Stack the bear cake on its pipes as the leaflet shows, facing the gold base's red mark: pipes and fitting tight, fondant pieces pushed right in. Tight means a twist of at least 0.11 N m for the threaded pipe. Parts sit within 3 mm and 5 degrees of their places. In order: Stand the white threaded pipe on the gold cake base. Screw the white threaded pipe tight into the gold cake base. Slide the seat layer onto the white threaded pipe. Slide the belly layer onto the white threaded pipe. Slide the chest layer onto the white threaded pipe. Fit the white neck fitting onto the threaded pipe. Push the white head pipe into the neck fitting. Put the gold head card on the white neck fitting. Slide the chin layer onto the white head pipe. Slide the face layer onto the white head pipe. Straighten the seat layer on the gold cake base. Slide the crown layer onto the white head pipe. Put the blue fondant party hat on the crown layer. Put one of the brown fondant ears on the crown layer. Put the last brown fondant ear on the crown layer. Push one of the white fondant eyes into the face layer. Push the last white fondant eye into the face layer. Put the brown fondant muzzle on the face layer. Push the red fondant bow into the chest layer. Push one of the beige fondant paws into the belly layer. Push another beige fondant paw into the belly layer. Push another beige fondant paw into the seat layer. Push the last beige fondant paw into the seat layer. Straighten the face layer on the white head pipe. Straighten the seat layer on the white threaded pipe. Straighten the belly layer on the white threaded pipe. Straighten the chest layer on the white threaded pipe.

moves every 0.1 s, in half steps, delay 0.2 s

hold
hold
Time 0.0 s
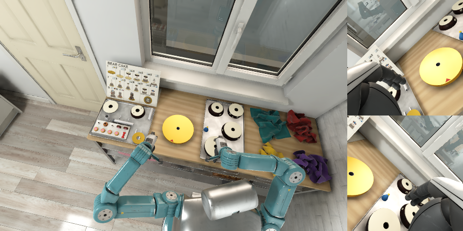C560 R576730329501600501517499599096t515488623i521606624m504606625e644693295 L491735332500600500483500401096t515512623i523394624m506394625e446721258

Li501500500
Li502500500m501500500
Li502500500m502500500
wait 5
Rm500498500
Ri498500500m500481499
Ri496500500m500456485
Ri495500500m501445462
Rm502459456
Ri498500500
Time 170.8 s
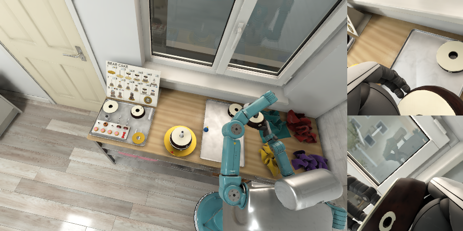C560 R655757393415508552552500586044t515507624i515587625m506544574e717790294 L648749397537590477578457454057t515489624i524417625m507417625e594705347

R502504501 L504506501
hold
hold
Rt502500500
B500501499
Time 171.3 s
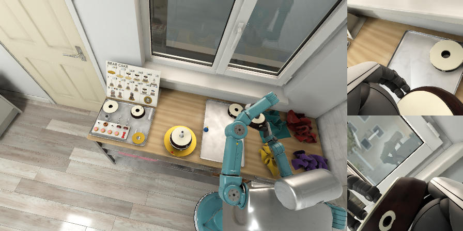C560 R657759393416507554554500584044t516507624i515587625m506544574e716792291 L651752397536590477576457452057t515489624i524417625m507417625e599707348

Rt503499500 B499502499
Li501501500 B498503499
Rt502500501 B498504498
B498505497
B498506497
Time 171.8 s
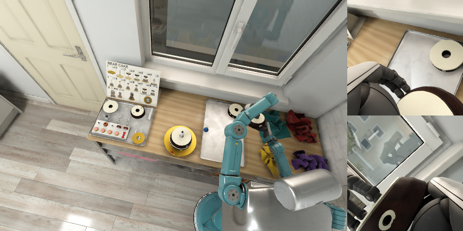C560 R657759393416507554554500584044t517506624i515587625m506544574e715792291 L650752397536590477576457451057t515489624i524417625m507417625e598707347

Rt500499500i500499500 B497507496
Rt499504500i500494500m500500499 Li499501501m500501501 B497508496
Rt499509500i501490500m500500497 L501500498 B496508496
Rt500512499i501488499 B496509496
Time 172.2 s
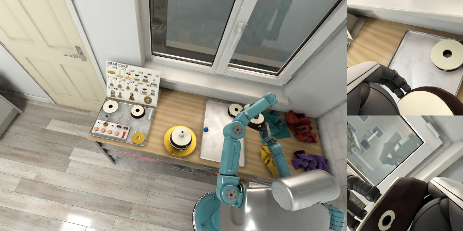C560 R655759392417507555555500583043t516506625i515585625m506544574e712792289 L649752396536590477576457451057t515489624i524417625m507417625e596707347

Ri501494500m500500497 B496509495
Rt500502499i500501500m500500497 B496509495
Rt500497500i500505500m500500497 Li500501499 B496509495
Rt501494500i500506500m500500497 B496509495
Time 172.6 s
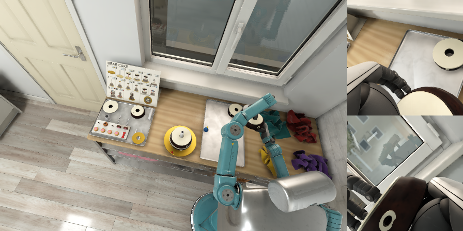C560 R653759391418507556556500583028t515517624i516576625m506544571e710792288 L647752395535590476575457450056t515489624i524418626m507417626e594707347

Ri500505500m500500497 B496509495
Rt501496500m500500499 B497509496
Rt501497500i500503500m500500501 B497508496
Rm500500503 B497507496
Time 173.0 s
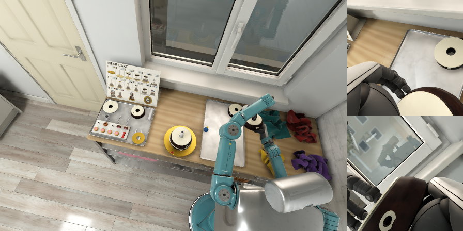C560 R651759390419507558558500582036t515512624i515582625m506544567e706792285 L645752394535590476574457448056t515489624i524418625m507418626e591707347

Rt501498500 B497506496
Rm500500502 Li500499500 B498506497
Ri500501500m500500502 B498505498
B498503499
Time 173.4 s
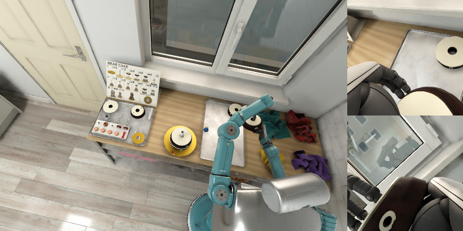C560 R649759389419507559559500581039t515510624i515584625m506544570e703792284 L643752393535590475574457448056t515489624i524418625m507418626e589707347

Lm500500499 B499502499
Rt501499500m500500501
B499502499
B498505497
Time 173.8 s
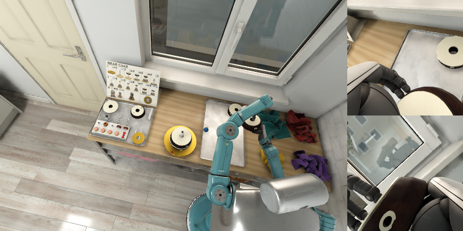C560 R649759388419507559559500581040t515509624i515585625m506544571e701792283 L643752393535590475573457447057t515489624i524417625m507417625e587707347

B496511494
B493516492
B491521489
B489526487
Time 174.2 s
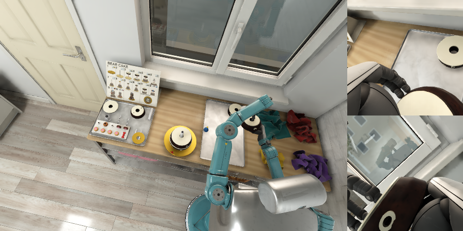C560 R646759388420507560560500580041t515509624i515585625m506544572e697792281 L641752392534590474573457446057t515489624i524417625m507417625e585707346

B487530484
B486534482
B484539480
B483543478
